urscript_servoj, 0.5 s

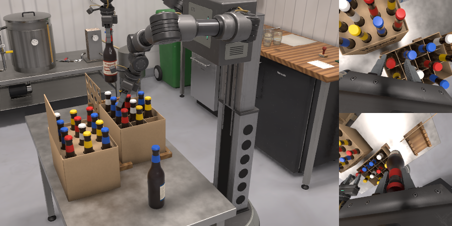R joints 129 33 -118 112 -73 27 6, 488 -253 503, 0 0 -100, -36 -93 0, 33. L joints 99 12 -117 107 -53 -19 -30, 534 43 305, 33 -20 -92, -53 -85 0, 50. Torso joints 896. Base. Camera 980 1502 988, -38 -81 -44, -91 42 0
servoj([2.2455, 0.5742, -2.0618, 1.9581, -1.2693, 0.4732, 0.1129]) # right
rq_move(178) # right
servoj([1.7238, 0.2118, -2.0360, 1.8719, -0.9168, -0.3294, -0.5265]) # left
rq_move(140) # left
set_torso([0.896])
set_base([0.000, 0.000, 0.0000])

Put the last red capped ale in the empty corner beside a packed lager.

servoj([2.2529, 0.4803, -1.8990, 2.2292, -1.1962, 0.4742, 0.6314]) # right
rq_move(255) # right
servoj([1.7776, 0.4656, -2.1043, 1.9378, -0.9622, -0.1921, -0.5890]) # left
set_base([0.000, 0.000, 0.0001])
